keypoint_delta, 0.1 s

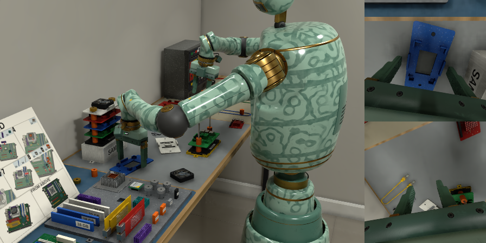R 80 537 1837, -14 99 7, 88 16 -44, 47. L -170 676 1467, 0 100 1, -81 0 58, 96. Base. Camera 698, 0 34 94, 100 -1 0

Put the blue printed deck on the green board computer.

R500500500 L500508500 B500500500
